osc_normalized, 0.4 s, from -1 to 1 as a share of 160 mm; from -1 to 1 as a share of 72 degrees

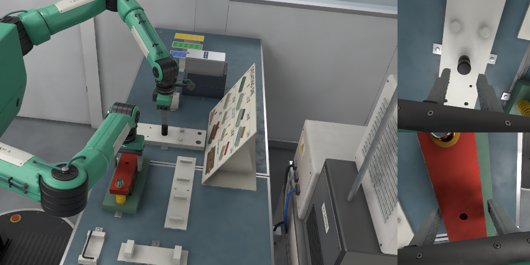R 510 5 89, 1 0 -100, -100 0 -1, 72. L 594 269 102, 1 1 -100, 1 -100 -1, 41. Base. Camera 766 -979 1070, -2 77 -63, 99 9 7

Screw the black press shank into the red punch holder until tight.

[-0.002, -0.002, 0.082, 0.000, 0.000, 0.000, -0.31, -0.002, -0.003, -0.061, 0.000, 0.000, 0.000, 0.25, 0.000, 0.000, 0.000]
